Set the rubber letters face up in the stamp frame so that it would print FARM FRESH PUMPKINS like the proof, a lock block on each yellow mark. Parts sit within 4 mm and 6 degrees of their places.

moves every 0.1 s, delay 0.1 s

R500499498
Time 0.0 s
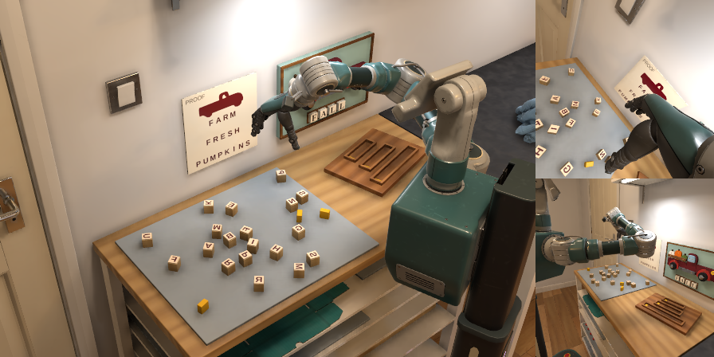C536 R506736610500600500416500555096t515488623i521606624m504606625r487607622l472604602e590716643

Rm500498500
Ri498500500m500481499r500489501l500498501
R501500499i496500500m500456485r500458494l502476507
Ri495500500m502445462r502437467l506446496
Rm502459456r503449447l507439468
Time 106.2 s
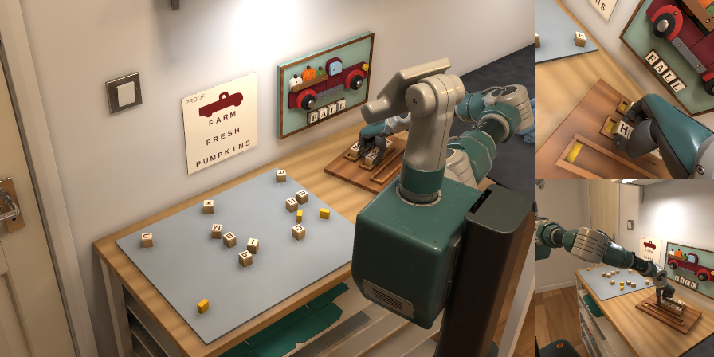C536 R577794672500600499422501563015t516526624i516567625m506545563r490543556l478541551e642709599

Ri500505500m500500506r500498506l500498505
Rm500500506r500499504
R499495498m500500506r500497504
R500487498m500499505r500498504l501499503
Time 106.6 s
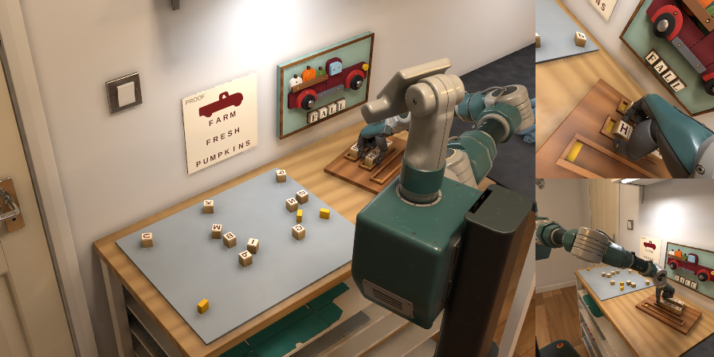C536 R577794672500600499422501563022t515521624i516572625m506545569r490541560l478539555e642709598

R496479494500499500500m500499504
R488475484500495500500m500500502l501499502
R477478472500491500500m500500501r500500502l500500502
R466486460500487500500i499501500e504501498
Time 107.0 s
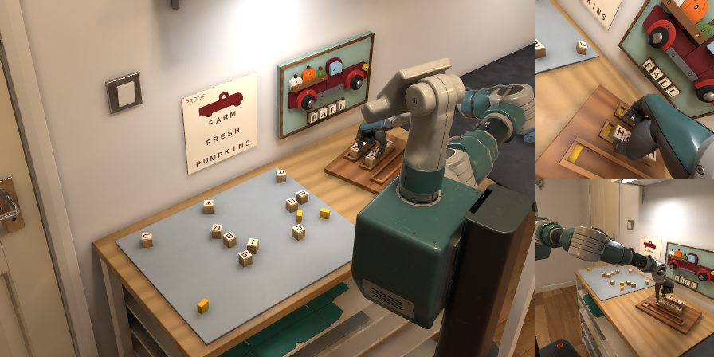C536 R574786668500600500419501559022t515521624i516572625m506544574r490539564l479538558e645707596

R459493452500483500500r500501501
R457498449500482500500r500501501
R457499449499482500500
R457500449499482500500
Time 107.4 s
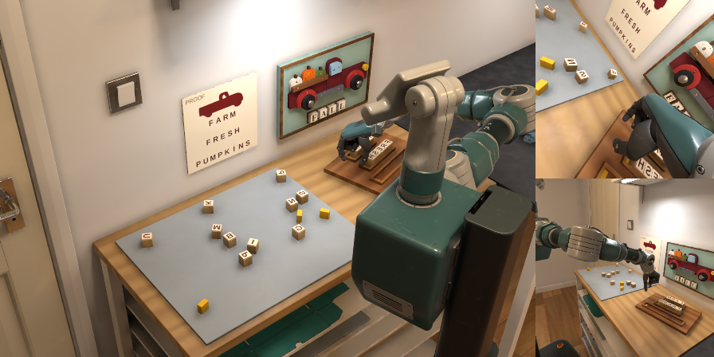C536 R557783648501600500408501538023t515521624i515573625m506543574r490540566l479539559e643709597

R457500449500482500500
R457500449500483501500
R457499449500483501500e477508515
R457500449500482500500e472507517
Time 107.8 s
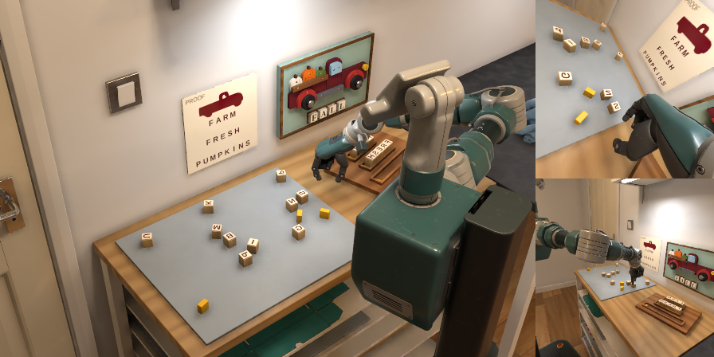C536 R538783627500600500401500513023t515521624i515573625m506543574r490540566l479539559e636712603

R457499449500482500500e467508517
R457500449499482500500e465511516
R458500448499483500500e461512515
R458500448500483500500e456511514
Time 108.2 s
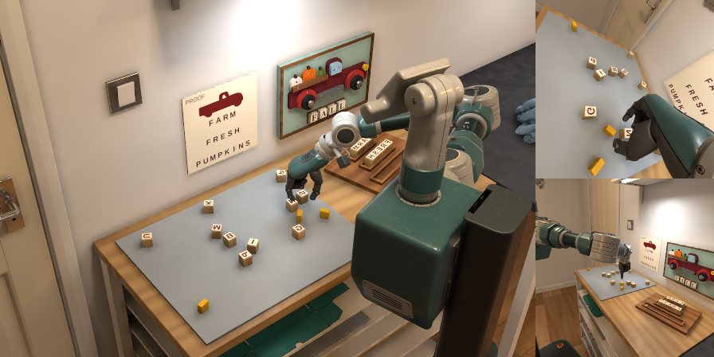C536 R519783606501600500401501487023t515521624i515573625m506543574r490540566l479539559e620716610

R457499449500482501500e452511512
R457499450500482501500e448512509
R459499451500483500500e448510506
R463500455500485500500e450510502
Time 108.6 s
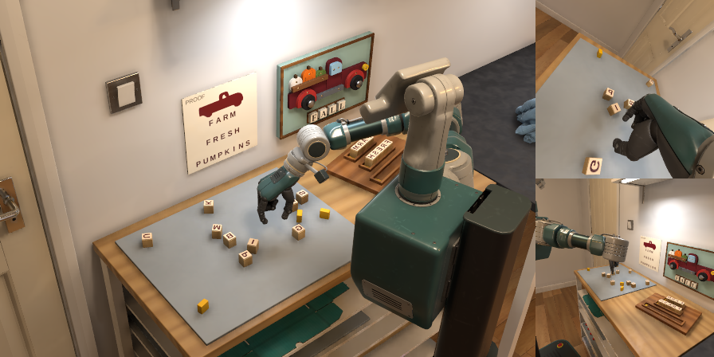C536 R501783585500600500408500461023t515521624i515573625m506543574r490540566l479539559e598721615

R469501462500487501500e457508499
R476505470500490501500e465508497
R483508478500493500500e476507497
R492510487500496500500
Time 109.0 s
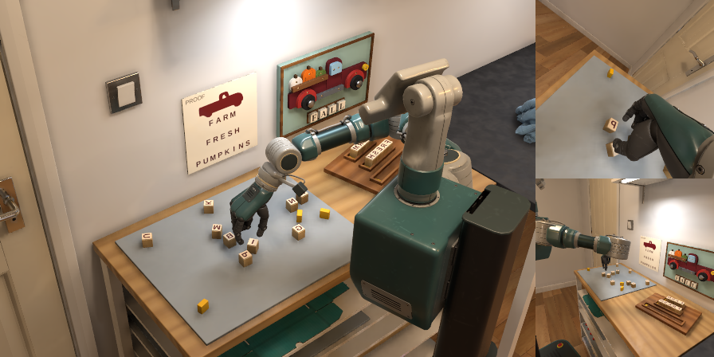C536 R488785571500600500416500445023t515521624i515573625m506543574r490540566l479539559e582724614

R497509495
hold
hold
hold
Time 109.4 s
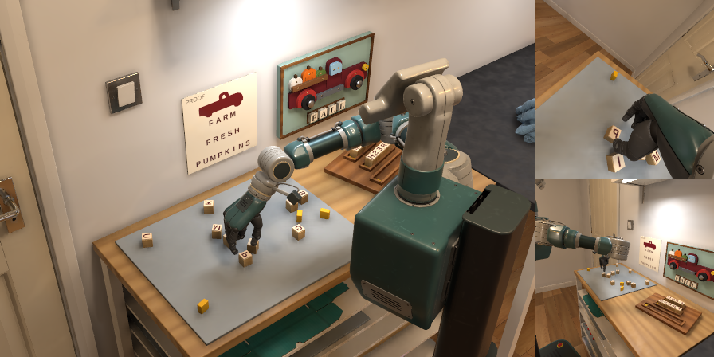C536 R487788569500600500417500444023t515521624i515573625m506543574r490540566l479539559e581725613

hold
hold
R501500499
hold
hold
R500500499
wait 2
R501505499
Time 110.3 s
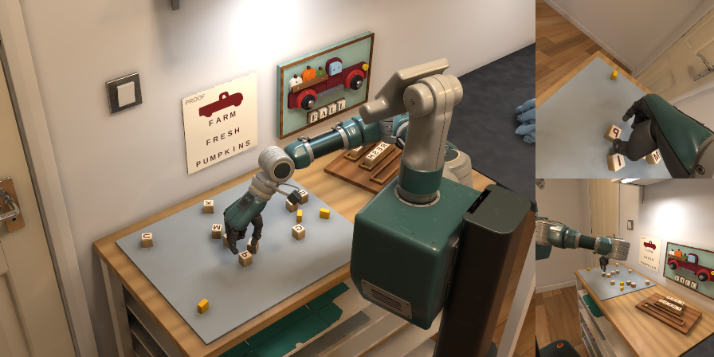C536 R487788569500600500417500444023t515521624i515573625m506543574r490540566l479539559e581726613

R501511499500501500500
R501515499
R501515499t499501500i500498500
R501513499t499504500i500495500
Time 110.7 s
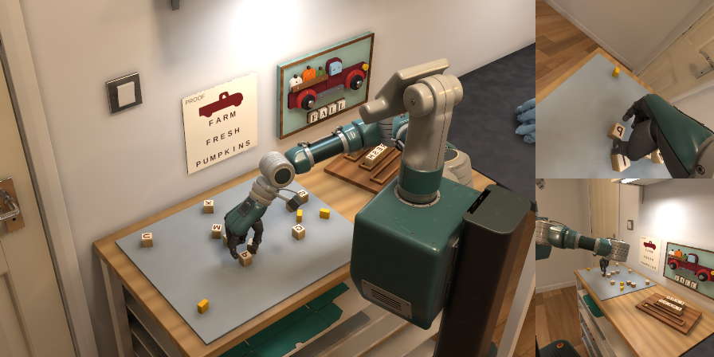C536 R487793569500600500417500444022t515521624i515573625m506543574r490540566l479539559e581728613

R500509498i500495500
R500504498i500495500
Rt500503501i500495500
R500500499i500495500
